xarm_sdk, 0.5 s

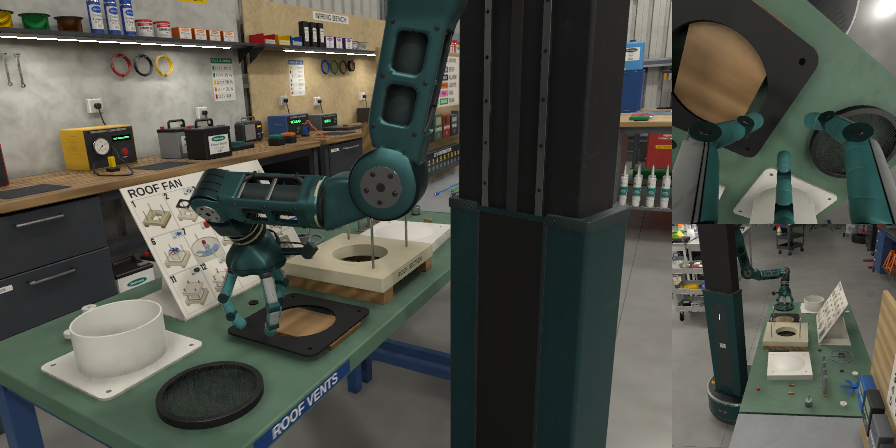R 203 -296 862, 0 0 -100, 92 39 1, 56, tips 0 -37 152, 31 18 153, -31 18 153. Base. Camera 544 431 1233, -55 -79 -26, -81 58 -6
arm.set_servo_cartesian([202.5, -296.2, 861.6, 179.7, -0.1, 113.0])
arm.set_gripper_position(321)
arm.move_thumb(0.0, -36.5, 152.3)
arm.move_index(31.2, 18.0, 152.6)
arm.move_middle(-31.2, 18.0, 152.6)
base.move(0.0, 0.0, 0.0)

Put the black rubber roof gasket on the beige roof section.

arm.set_servo_cartesian([192.7, -300.6, 858.5, 180.1, 0.3, 111.0])
arm.set_gripper_position(322)
arm.move_thumb(0.0, -36.4, 151.9)
arm.move_index(31.4, 18.4, 152.6)
arm.move_middle(-31.4, 18.4, 152.7)
